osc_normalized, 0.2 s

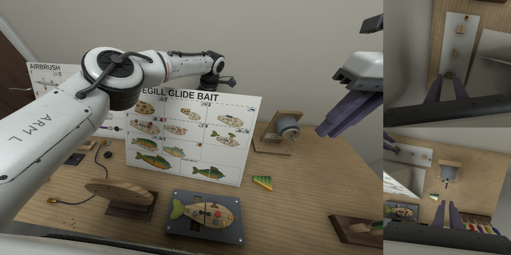R 400 -295 227, 0 0 -100, 0 -100 0, 13. L 605 12 48, 6 6 -100, -96 -27 -7, 31. Base. Head 7 46. Camera 150 10 458, 69 8 -72, 12 -99 0

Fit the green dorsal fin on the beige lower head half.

[0.000, 0.000, 0.000, 0.000, 0.000, 0.000, 0.80, -0.015, 0.017, -0.032, 0.000, 0.000, 0.014, 0.52, 0.000, 0.000, 0.000, 0.000, 0.000]
